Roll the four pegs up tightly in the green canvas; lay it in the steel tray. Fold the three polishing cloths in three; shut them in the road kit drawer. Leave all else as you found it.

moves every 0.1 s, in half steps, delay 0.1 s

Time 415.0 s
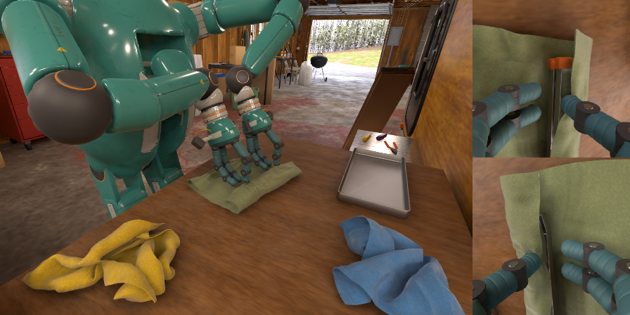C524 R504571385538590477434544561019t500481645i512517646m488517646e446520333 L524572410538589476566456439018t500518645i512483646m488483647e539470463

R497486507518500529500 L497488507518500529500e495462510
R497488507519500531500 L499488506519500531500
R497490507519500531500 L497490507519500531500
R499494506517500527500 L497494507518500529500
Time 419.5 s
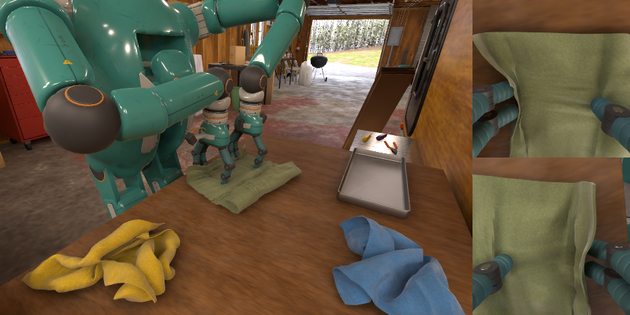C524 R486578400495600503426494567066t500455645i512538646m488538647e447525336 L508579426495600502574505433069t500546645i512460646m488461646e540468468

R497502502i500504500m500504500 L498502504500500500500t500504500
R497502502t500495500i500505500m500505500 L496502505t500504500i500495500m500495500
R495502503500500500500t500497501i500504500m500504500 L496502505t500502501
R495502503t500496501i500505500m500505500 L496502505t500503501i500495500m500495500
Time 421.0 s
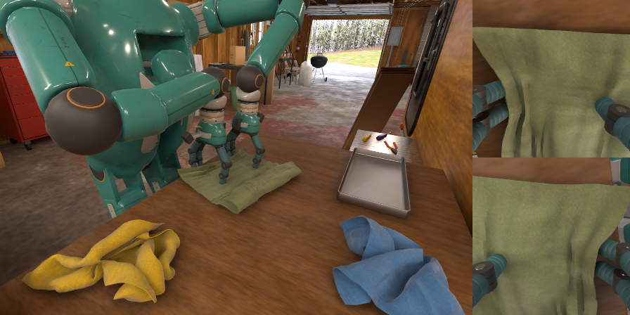C524 R484578402496600503426495567080t500450646i512547647m488547647e447526337 L506579427496600502574504433079t500549645i512453646m488453646e540468468

hold
hold
hold
R502502499499500498500t500502500 L500502500501500497500
R503500498496500493500t500501500 L502500499499500494500t500499500i500501500m500501500
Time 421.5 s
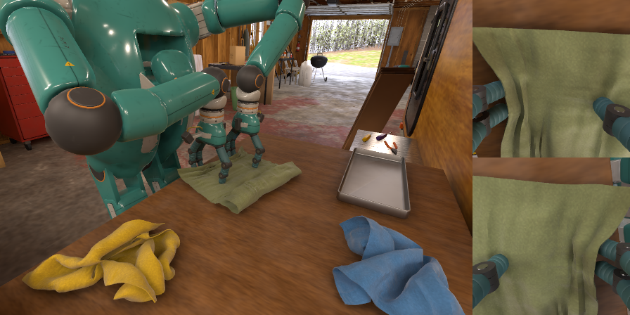C524 R484578402496600503426496567078t500452645i512547647m488547647e447526337 L506579427497600501575503433077t500547645i512453646m488453646e540468468

R502496496494500490500t500505500i500495500m500495500 L502498499495500492500t500495500i500505500m500505500e495492492
R502494496493500488500t500512500i500489500m500489500 L501494497493500488500t500489499i500510500m500510500e493490493
R500496500495500492500t500523497i500481499m500481499 L499496498495500492500t500478497i500519499m500518499
R498498504t500502500i500496500m500497500 L498500501t500499500i500503500m500502500
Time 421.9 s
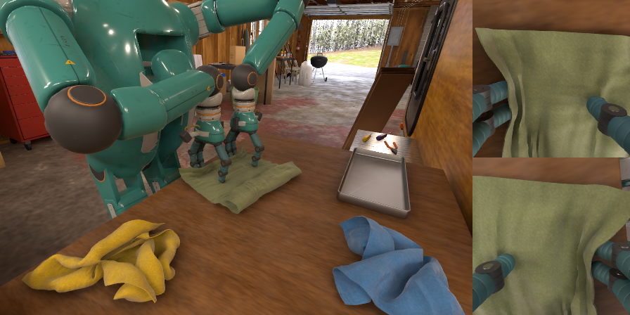C524 R485577401504600497426505567062t500461646i512540647m488540647e447525337 L507578427504600497574495433062t500539645i512460646m488460646e539466467

R496502505499500498500i500502500 L496502505499500498500m500498500
R495500503t500493501i500503500m500503500 L495500503t500506502i500497501m500498501
R495500503t500499500 L495500503m500501500
R497500502499500498500t500504500i500496500m500496500 L497500502499500498500t500496500i500504500m500504500
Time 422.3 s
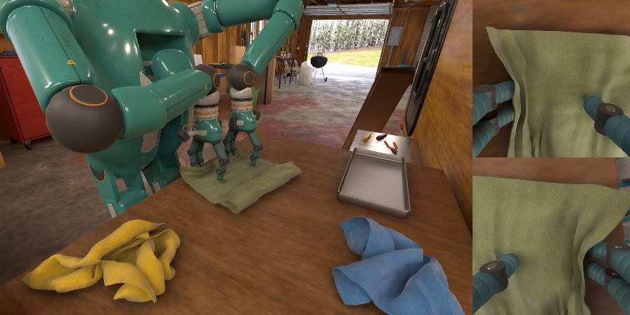C524 R484577402505600497426506567059t500462645i512538646m488538647e447525337 L506578428506600497575494434059t500539645i512462646m488462647e539467467

R498500504i500497500m500497500 L497500502t500496499
R496500505499500498500t500512498i500491499m500491499 L495500503499500498500t500488498i500509499m500509499
R495500503t500504500i500495500m500495500 Lt500496500i500505500m500505500
R495502503499500498500t500505500i500496500m500496500 L496500505499500498500t500493499i500506499m500506499
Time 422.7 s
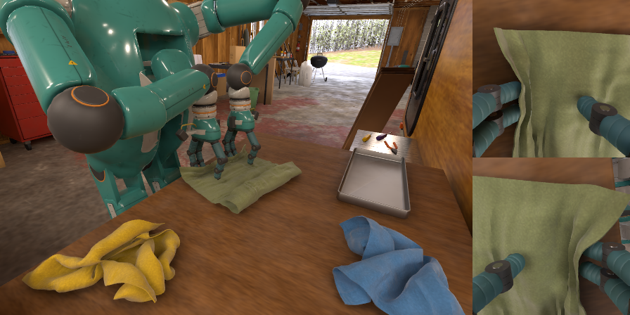C524 R483577403507600496426508567045t500470645i512532646m488532646e447526337 L505578428507600496574492434044t500530645i512469646m488469646e539467467

R495502503t500512497i500490498m500490498 L496500505t500499501i500502501m500502501
R496500505499500498500t500504500i500496500m500496500 L496502505498500497500t500495500i500504500m500504500
R496500505498500497500t500500501i500500501m500500501 L495500503t500486496i500511498m500511498
R496500505498500497500t500503500i500497500m500497500 L495500503499500498500t500497500i500505500m500505500
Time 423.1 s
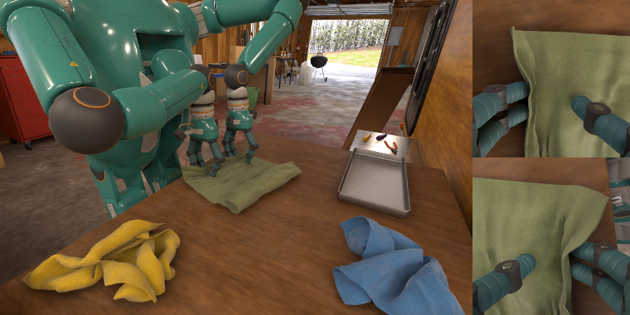C524 R482577403508600495426510566032t500476644i512525645m488525646e447526338 L504579429509599495574490434036t500526645i512473646m488473646e540468467

R496500505498500497500t500501501i500498501m500498501 L497500502498500497500t500500501i500501500m500501500
R495500503t500504499i500497499m500496499 L496502505t500496500i500504500m500504500
R495500503498500497500t500512496i500490497m500490497 L496500505498500497500t500500501i500502501m500502501
R495500503498500497500t500503501i500496501m500496501e507496500 L495500503497500495500t500496499i500504499m500504499
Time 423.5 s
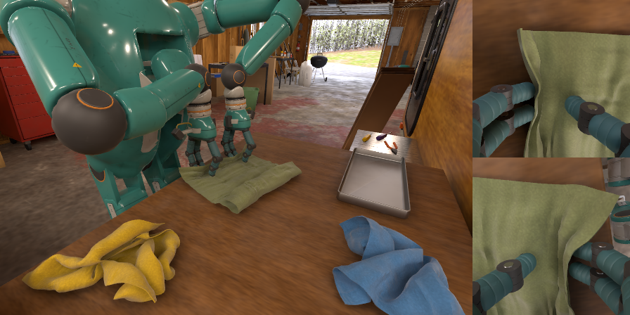C524 R481577404510599494426512566029t500478645i512524646m488524646e448527339 L504578430510599494574488434026t500521645i512478646m488478646e540469467

R495500503498500497500t500500502m500498501e508494502 L493500504497500495500t500488496i500510497m500510497e500502493
R497500502i500499502m500499502 L494500506498500497500t500499500i500501500m500501500
R499500503499500498500t500504499i500496499m500496499 Lt500493498i500507499m500507499
Rt500500501i500498500m500499500 Lt500506503i500498502m500497502
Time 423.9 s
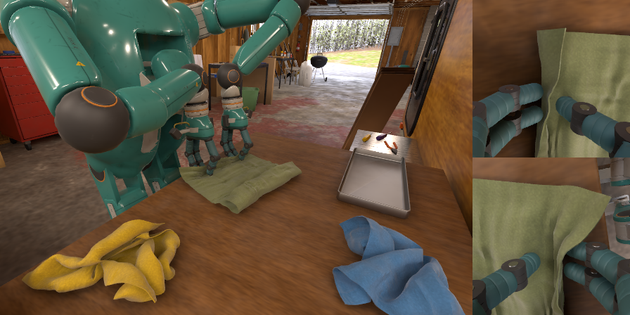C524 R481577405513599492426515566021t500481645i512519647m488519647e449526339 L502578431514599491574484434013t500514643i512484645m488484645e540469466

R500500500t500499500 Lt500498500i500502500m500502500
Lt500506502i500497501m500496501
Rt500499500
hold
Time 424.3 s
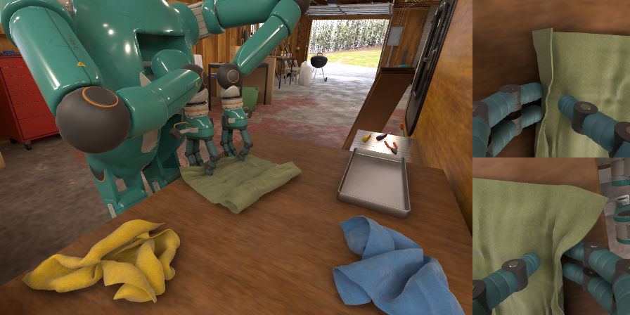C524 R481577405513599492426515566020t500481645i512518647m488518646e449526339 L502578431514599492574484434015t500516644i512484646m488484646e540470466

Lm500499501
Li500499501
hold
hold
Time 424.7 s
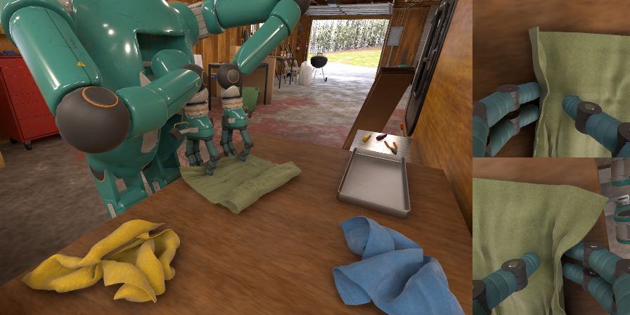C524 R481577405513599492426515566020t500481645i512518647m488518646e449526339 L502578431514599492574484434020t500519645i512482647m488482647e540470466

hold
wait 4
Re516470492
Re533436489
Re539418490
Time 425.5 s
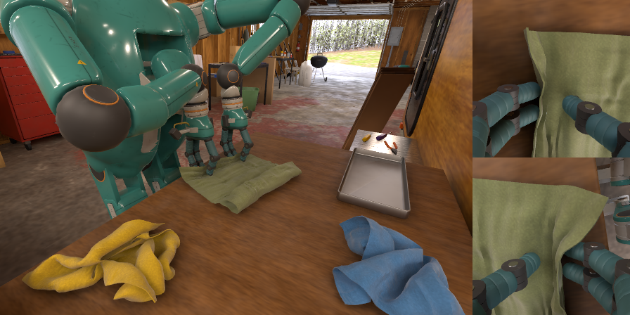C524 R480577405513599492426515566020t500481645i512518647m488518646e450524338 L502578431514599492574484434020t500519645i512482647m488482647e540470466

Re540416496
Re539416502
Re537416510
Re536414516
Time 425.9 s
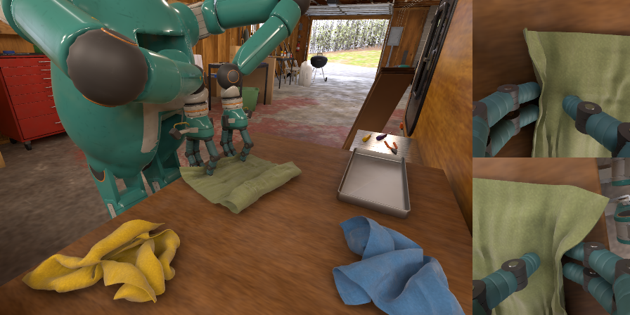C524 R481577405513599492426515566020t500481645i512518647m488518646e459506338 L502578431514599492574484434020t500519645i512482647m488482647e540470466

R499500498e534416524
Re532420529 L500502500
Re529420536
Re529422543
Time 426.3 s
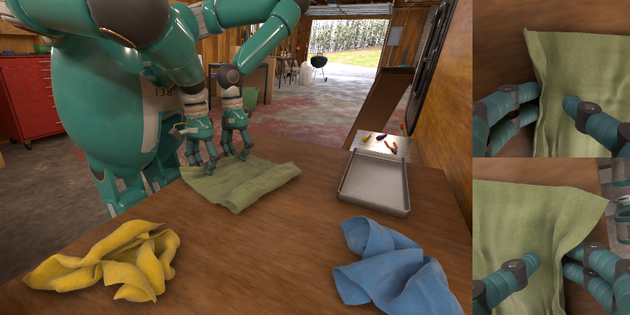C524 R481577405514599492427516566020t500481645i512518647m488518646e467488342 L502578431514599492574484434020t500519645i512482647m488482647e540470466

Re526424550
Re523428556
Re519430561
Re516434568
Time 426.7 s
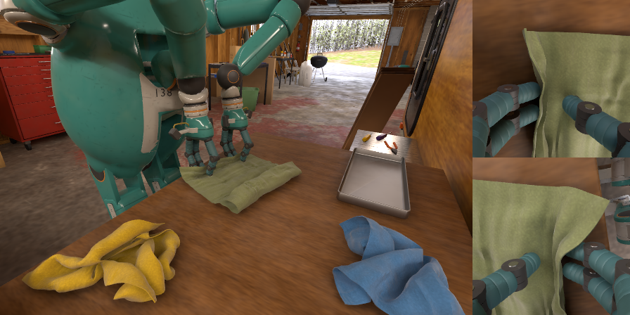C524 R481577405514599492426516566020t500481645i512518647m488518646e472471353 L503578431514599492574484434020t500519645i512482647m488482647e540470466

Re515438573
R499500498e511442578
Rt500501500i500499500e506456567 Lt500499501i500501500m500501500
R500498500t500507498i500494498m500496499 L498498501t500494498i500506498m500506498
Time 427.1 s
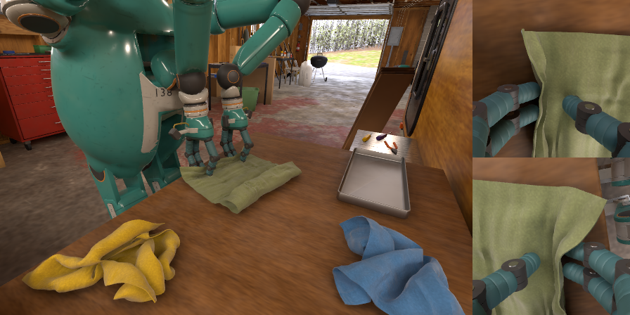C524 R481577405514599492426515566020t500481645i512518647m488518646e476457369 L502579431514599492574484434020t500519645i512482647m488482647e540470466

R498500501t500505500i500494500m500496500e500502500 L497500502t500496500i500506500m500505500
Rt500504500m500496500e502508492 L497502502t500496500i500505500m500505500
R498500501t500503501i500496501m500496501 L498500501t500498501i500504500m500504500
Rt500504500i500495500m500496500 L498500501t500496501i500505500m500505500
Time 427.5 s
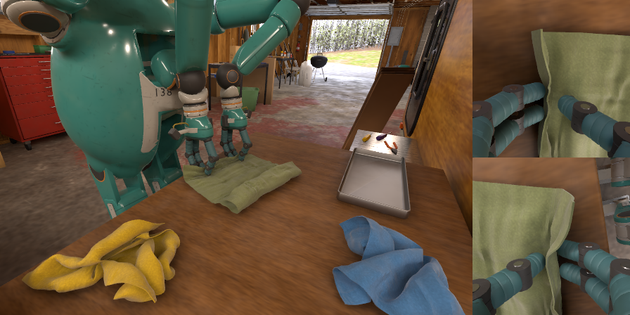C524 R480577405513599492426515566010t500486645i512513647m488515646e476455372 L502579431514599492574484434011t500515645i512487647m488487646e540470466

Rt500504500i500494500m500495500 L497498502t500496500i500505500m500505500
Rt500505500i500494500m500495500 L497500502t500495500i500505500m500504500
Rt500504500i500494499m500495500 Lt500495500i500505500m500505500
Rt500504500i500494499m500495500 Lt500495500i500505500m500505500
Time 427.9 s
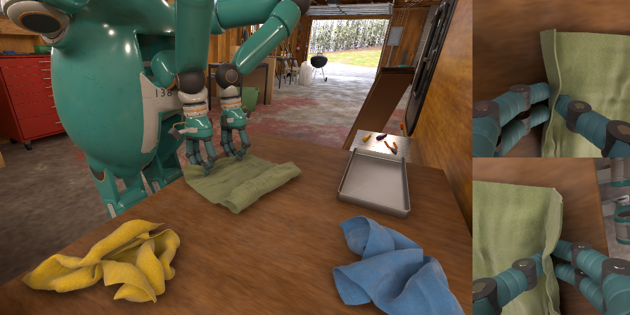C524 R480577405514599492426515566000t500491645i512507647m488510647e476455372 L501578431514599491574484434001t500510645i512492647m488492646e540470466

Rt500505500i500494500m500495500 Lt500495500i500505500m500505500
Ri500494499m500495500 Lt500494499i500506499m500506499
Rt500502499m500494499 Lt500494497m500505498
Rt500512494i500489495m500491496 Lt500482491i500515493m500514494
